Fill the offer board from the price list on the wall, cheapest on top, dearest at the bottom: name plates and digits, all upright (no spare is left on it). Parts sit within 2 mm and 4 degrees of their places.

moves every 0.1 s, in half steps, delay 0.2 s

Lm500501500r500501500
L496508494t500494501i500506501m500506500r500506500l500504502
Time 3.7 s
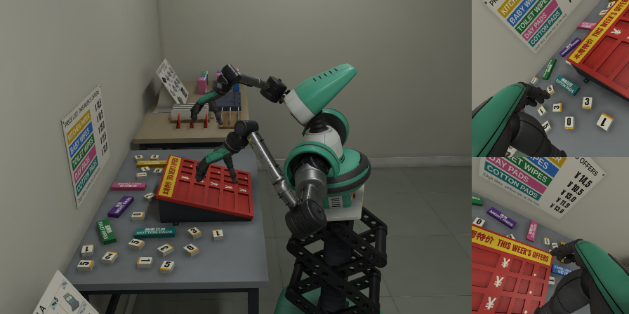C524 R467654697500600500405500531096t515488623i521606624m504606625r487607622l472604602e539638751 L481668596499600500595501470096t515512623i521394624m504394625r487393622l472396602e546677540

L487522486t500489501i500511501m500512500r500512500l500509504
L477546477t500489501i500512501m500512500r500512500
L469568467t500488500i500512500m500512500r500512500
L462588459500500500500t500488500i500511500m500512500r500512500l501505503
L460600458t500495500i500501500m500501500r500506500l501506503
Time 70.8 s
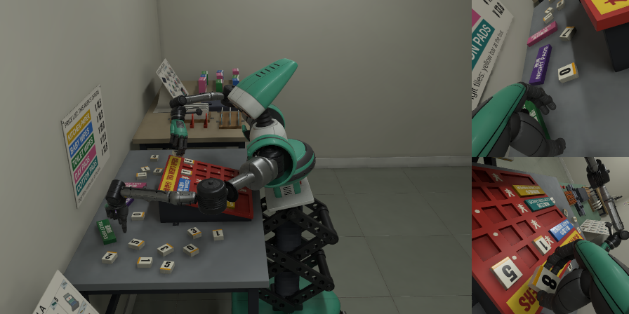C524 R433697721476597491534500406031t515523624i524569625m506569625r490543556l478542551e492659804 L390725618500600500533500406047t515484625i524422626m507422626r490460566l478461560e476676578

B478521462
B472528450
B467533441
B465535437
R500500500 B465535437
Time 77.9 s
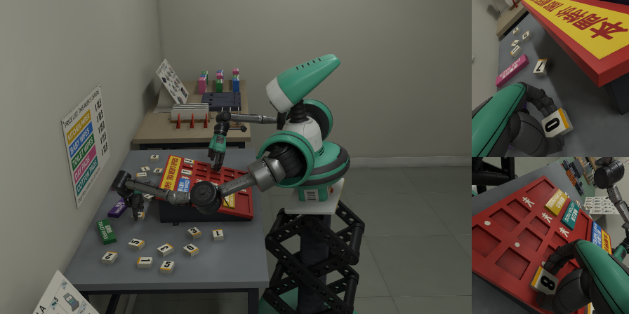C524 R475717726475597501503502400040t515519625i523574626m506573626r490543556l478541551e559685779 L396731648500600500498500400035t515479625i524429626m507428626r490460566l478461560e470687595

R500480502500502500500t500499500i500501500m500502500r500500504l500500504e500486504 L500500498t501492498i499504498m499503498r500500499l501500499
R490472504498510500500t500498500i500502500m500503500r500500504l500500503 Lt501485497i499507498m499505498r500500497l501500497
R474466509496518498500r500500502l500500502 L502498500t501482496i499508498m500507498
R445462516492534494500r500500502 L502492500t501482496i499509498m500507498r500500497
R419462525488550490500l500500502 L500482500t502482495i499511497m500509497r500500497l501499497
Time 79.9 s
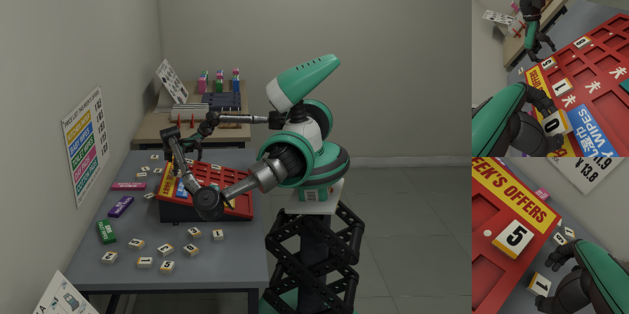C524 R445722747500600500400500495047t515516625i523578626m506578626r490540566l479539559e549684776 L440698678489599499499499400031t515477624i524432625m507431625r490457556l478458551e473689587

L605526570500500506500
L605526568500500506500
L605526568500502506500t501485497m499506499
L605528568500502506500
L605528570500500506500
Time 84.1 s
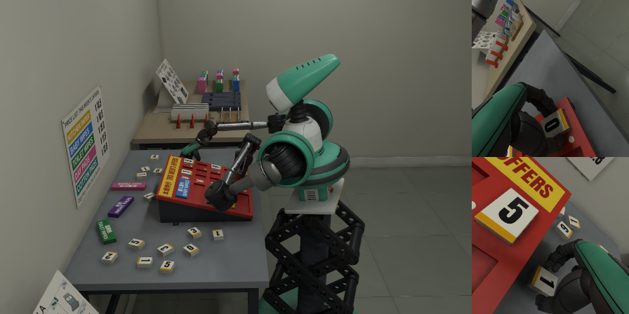C524 R442733750501600500400501498040t515519625i523574626m506574626r490540566l479539559e547687774 L503725725474597500502501400036t515480624i524429625m506428625r490457556l478458551e481703627

Rt500505500 L504482500t500501500m500498500r500502507l501502506
Rt500504499i500497499m500498499 L500480498502498500500t500502500i500498500m500498500r500500504l501501503
Rt501511497i500495498m500496498r500500498l500500498 L488472490502494500500t500507500i500493500m500493500r500500504l500500502
R500498500t501516496i499492498m500493497r500500497 L469466479502490498500l500500502
R500490500l501500497 L443462464504482496500r500500502
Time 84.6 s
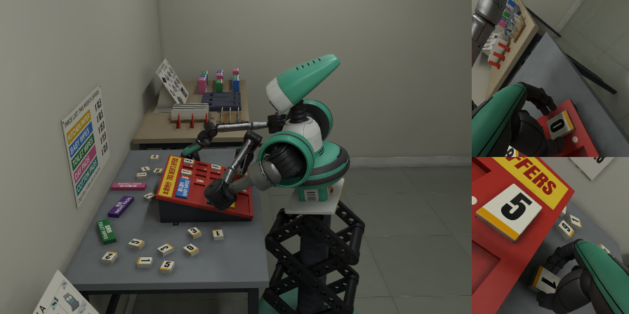C524 R442734751500600500400500498033t515522625i524569626m506570626r490540566l479539559e547687774 L504720724474597501503502400044t515483624i524424626m506423625r490459562l479460556e480702628

R500480498t501517496i499491498m499492497r500500497 L416464451506474496500r500500502
R502466498r500500497l501501497 L400468442508468496500l500500502
R502448498t502517496 L393470438508466496500r500501501e483488429
R504426496500496502500r500500497l500500498 L391470438506466496500e485484431
R510410492500492502500l500500498 L391470438506466496500e489484436
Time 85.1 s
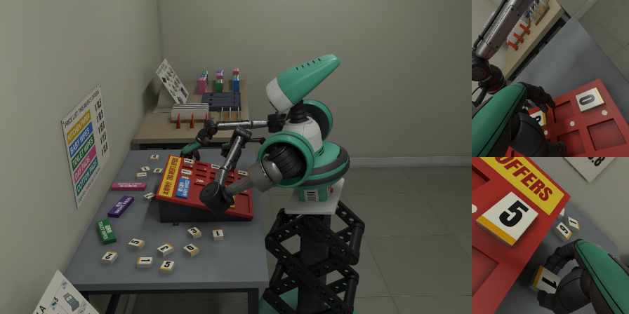C524 R442728750500600501400500498031t515523624i524569625m506569625r490540561l479540555e547684775 L484711713478597501525507403057t515489624i524418626m506417625r490459565l478460559e476700613

R519404481500484502500r500501497l500500498 L391472436506464496500
R531408469500474504500 L393472434506462496500
R550432452500458506500m500493498r499501498l500501498 L393472432506462496500
R567462435502442508500 L393474430506462496500
R581490421504432510500 L395478430506460496500
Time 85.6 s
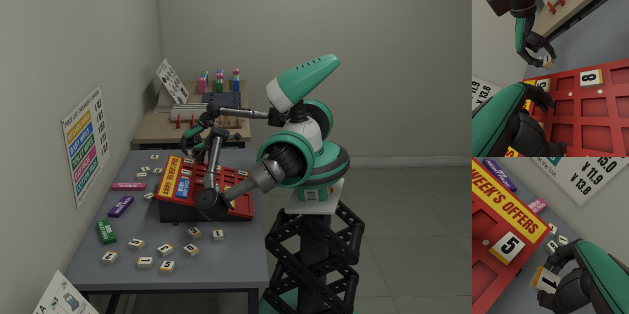C524 R447706745497600501402497483031t515523624i524569625m506569625r491541558l479540553e550678778 L455703695482598501555511417057t515489624i524418626m506417625r490460566l478460559e474697598

R587508412504426512500r500501499l500501499 L395482428504460496500
R590520410506424512500e544502510 L395488426504458496500
R590524410508424512500e534500507 L395490424504456496500
R590528410510424512500 L397492420504456496500
R588528410512424512500 L401494418504456496500
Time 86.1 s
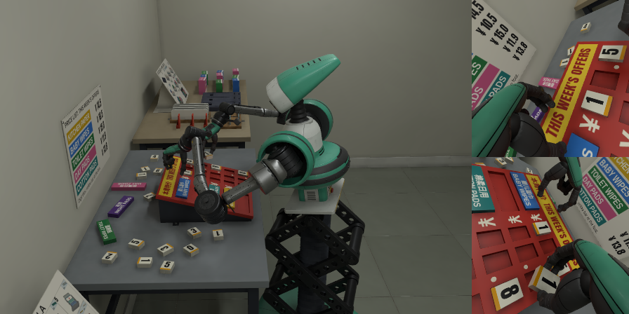C524 R468705724486599501432491427031t515523624i524569625m506569625r490542556l478542551e562678781 L427698676487599500582511444057t515489624i524418626m506417625r490460566l478460559e474693589

R583530417512428510500 L403502416504454496500
R573532425512436510500 L405510416504452496500e496486490
R552534444510452508500 L411524416504452496500e496488492
R533532463506470504500 L417538417502452496500
R515526479502484500500 L421550417500452496500
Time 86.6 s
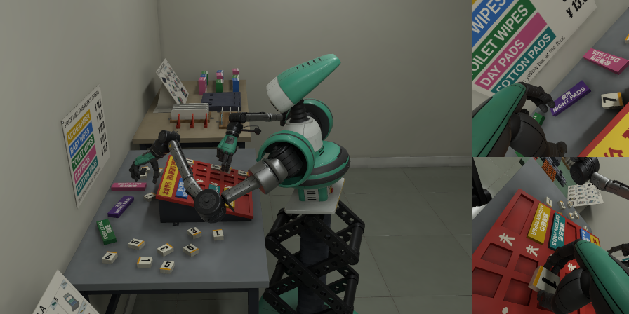C524 R489713702475597501489498401031t515523624i524569625m506569625r490542556l478542551e561682780 L401699654493600501598507483057t515489624i524418626m506417625r490460566l478460559e473689586

R504520492 L423560417500454496500
L427564419500456496500
R498502500500500500500 L435564425500458496500
L450558440500464498500
R500500500 L464550457498474498500
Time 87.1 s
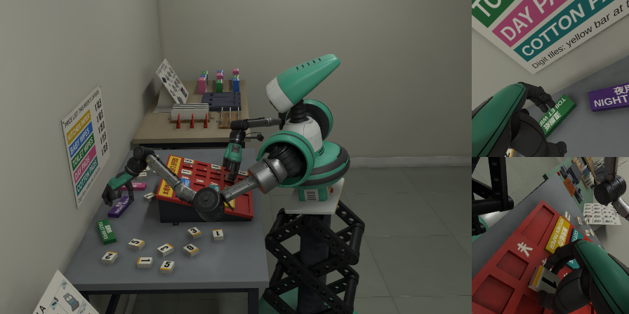C524 R492718699474597500499500400031t515523624i524569625m506569625r490542556l478542551e560684779 L381713631499600500597501525057t515489624i524418626m506417625r490460566l478460559e472689589

L479538477498486500500
L492526492
hold
L500504502
L500500502
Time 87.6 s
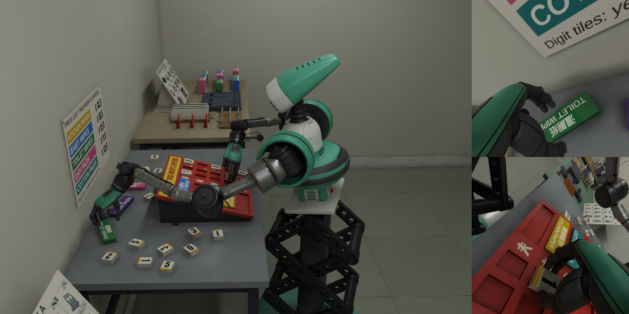C524 R491718699474597500499500400031t515523624i524569625m506569625r490542556l478542551e560684779 L374724623500600500591500541057t515489624i524418626m506417625r490460566l478460559e471690593

hold
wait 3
L500498502
hold
hold
hold
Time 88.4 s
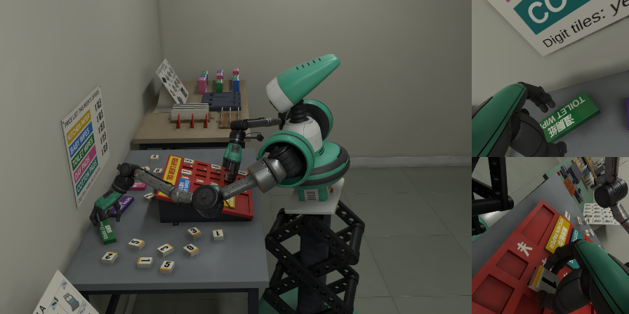C524 R491718699474597500499500400031t515523624i524569625m506569625r490542556l478542551e560684779 L374724623500600500591500541057t515489624i524418626m506417625r490460566l478460559e471690593

R500506496500502498500
R496512492500502496500
R494512490
R494510492
R494508496
R496508498
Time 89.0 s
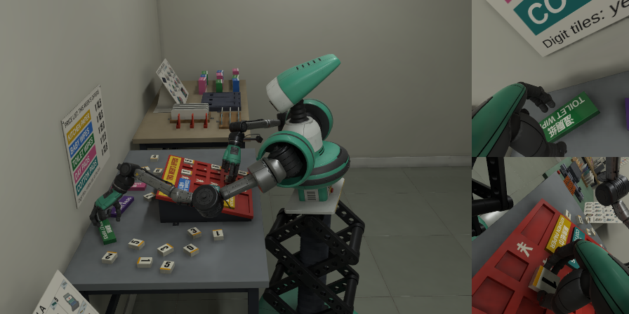C524 R491720697476597500498500400031t515523624i524569625m506569625r490542556l478542551e558686778 L374724623500600500591500541057t515489624i524418626m506417625r490460566l478460559e471690593

R498508498
R498508500
hold
hold
hold
